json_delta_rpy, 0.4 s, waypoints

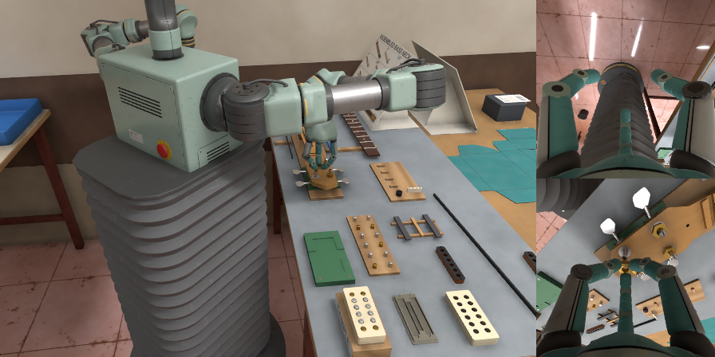R 364 -186 88, 1 0 -100, 93 -36 0, 13, tips 0 -15 146, 12 7 146, -13 7 146. L 380 372 188, 0 -1 -100, 98 -18 0, 80, tips 0 48 147, 42 -24 146, -41 -24 146. Base. Camera -516 -736 709, 64 54 -55, 64 -77 -2

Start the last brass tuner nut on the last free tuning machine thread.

{"right": {"position": {"x": -1.8, "y": 6.8, "z": -5.1}, "rotation": {"roll": 0.0, "pitch": 0.0, "yaw": 1.8}, "grip": 0.00, "thumb": {"thumb_x": 0.0, "thumb_y": 12.4, "thumb_z": -5.9}, "index": {"index_x": -15.6, "index_y": -8.7, "index_z": -9.1}, "middle": {"middle_x": 15.1, "middle_y": -9.1, "middle_z": -9.0}}, "left": {"position": {"x": 0.0, "y": -0.1, "z": 0.0}, "thumb": {"thumb_x": 0.0, "thumb_y": -0.1, "thumb_z": 0.0}, "index": {"index_x": 0.2, "index_y": 0.0, "index_z": 0.0}, "middle": {"middle_x": -0.4, "middle_y": -0.1, "middle_z": -0.1}}, "base": {"forward": 0.1, "left": 0.1, "turn_left": 0.0}}
